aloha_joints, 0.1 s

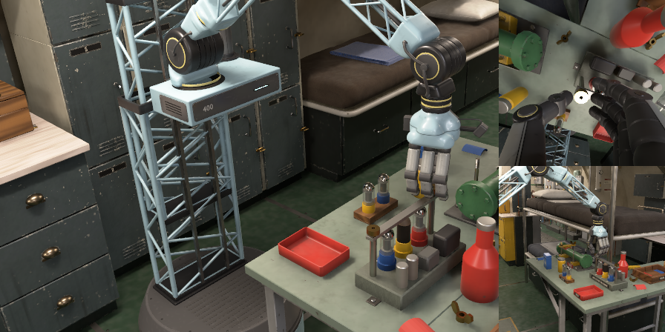R joints -2 46 1 79 0 55 74, 854 40 171, 0 0 -100, 33 -94 0, 32, tips 0 -29 176, 30 26 178, 0 26 178, -30 26 178. Torso joints 574. Camera 1500 -961 826, -70 55 -45, 65 76 -9
[-0.040, 0.810, 0.014, 1.371, -0.006, 0.957, 1.286, 0.21, 0.000, -0.029, 0.176, 0.030, 0.026, 0.178, 0.000, 0.026, 0.178, -0.030, 0.026, 0.178, 0.574]

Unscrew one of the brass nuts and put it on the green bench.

[-0.108, 0.811, -0.094, 1.374, 0.087, 0.955, 1.651, 0.21, 0.000, -0.029, 0.176, 0.030, 0.026, 0.178, 0.000, 0.026, 0.178, -0.030, 0.026, 0.178, 0.574]
